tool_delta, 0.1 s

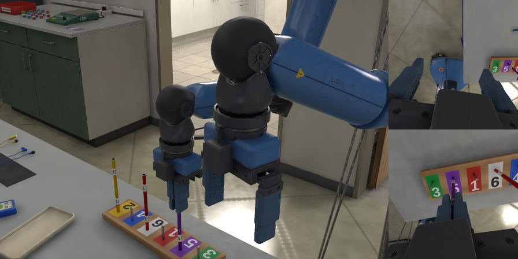R -39 527 792, 0 100 0, -73 0 68, 7. L 55 351 506, 0 100 0, -58 0 81, 94. Base. Camera 669, 0 41 91, 100 1 0

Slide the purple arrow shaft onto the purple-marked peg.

R500500503500500500493 L500500500 B500500500
